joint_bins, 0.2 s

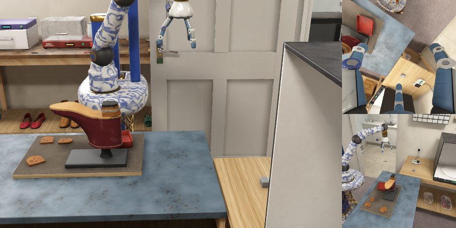R joints -43 27 2 52 -1 101 -44, 415 345 419, 0 0 -100, 1 100 0, 142, tips 0 -80 147, 70 40 147, -70 40 147. Torso joints 588. Base. Camera 1903 213 721, -93 6 -37, 6 100 0

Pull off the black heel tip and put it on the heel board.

135 123 124 142 130 119 137 220 128 133 128 123 125 128 133 125 128 128 128 128 128
